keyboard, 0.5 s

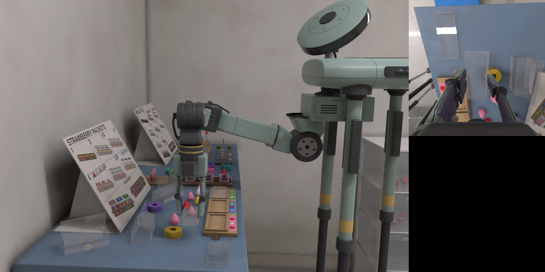R -35 359 987, -1 100 0, -99 -1 10, 43. Base. Camera 447, 0 16 99, 100 -1 0

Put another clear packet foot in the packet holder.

> d62 f12 w77 q2 x4
